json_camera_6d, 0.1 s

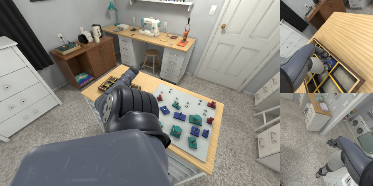R 459 250 104, 0 69 72, 98 -14 13, 96, tips 15 -12 123, 21 106 124, 4 106 125, -13 107 122, -28 104 102. L -100 -80 947, -1 68 73, 65 56 -51, 8, tips 15 -36 124, 24 -58 125, 6 -61 125, -10 -43 56, -22 -42 50. Base. Head 79 46. Camera 1541, 0 -69 -72
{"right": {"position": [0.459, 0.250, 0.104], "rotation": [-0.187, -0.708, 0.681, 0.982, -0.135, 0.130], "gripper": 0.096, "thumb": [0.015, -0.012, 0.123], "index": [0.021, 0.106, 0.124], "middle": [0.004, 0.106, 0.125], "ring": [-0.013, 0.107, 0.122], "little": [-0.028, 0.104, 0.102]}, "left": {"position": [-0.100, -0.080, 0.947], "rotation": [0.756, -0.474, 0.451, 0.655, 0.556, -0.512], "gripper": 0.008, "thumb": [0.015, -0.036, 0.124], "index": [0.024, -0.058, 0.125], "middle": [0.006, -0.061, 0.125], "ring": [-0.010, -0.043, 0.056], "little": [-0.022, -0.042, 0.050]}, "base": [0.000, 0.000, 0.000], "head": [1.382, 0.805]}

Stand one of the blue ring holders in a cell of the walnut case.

{"right": {"position": [0.459, 0.250, 0.104], "rotation": [-0.187, -0.708, 0.681, 0.982, -0.135, 0.130], "gripper": 0.096, "thumb": [0.015, -0.012, 0.123], "index": [0.021, 0.106, 0.124], "middle": [0.004, 0.106, 0.125], "ring": [-0.013, 0.107, 0.122], "little": [-0.028, 0.104, 0.102]}, "left": {"position": [-0.100, -0.077, 0.950], "rotation": [0.756, -0.475, 0.451, 0.655, 0.556, -0.512], "gripper": 0.000, "thumb": [0.017, -0.047, 0.121], "index": [0.023, -0.052, 0.123], "middle": [0.006, -0.054, 0.122], "ring": [-0.010, -0.043, 0.056], "little": [-0.021, -0.041, 0.051]}, "base": [0.000, 0.000, 0.000], "head": [1.381, 0.806]}
